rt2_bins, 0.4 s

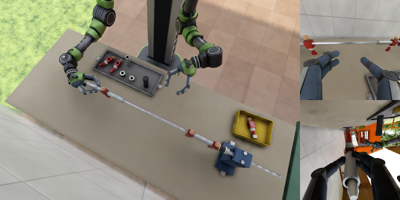R 651 -51 129, -3 100 0, -100 -3 0, 13, tips 0 -17 145, 12 13 146, -12 14 147. L 498 312 179, 92 -19 -34, -20 -98 0, 51, tips 0 35 145, 12 -34 147, -12 -34 147. Base. Camera 838 361 889, -31 -16 -94, -45 89 -1

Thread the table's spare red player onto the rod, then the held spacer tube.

0 128 127 128 128 128 128 204 128 120 129 128 137 129 128 138 129 128 128 128 128 128 128 150 128 128 128 128 128 128 128 128 128 128 128 128
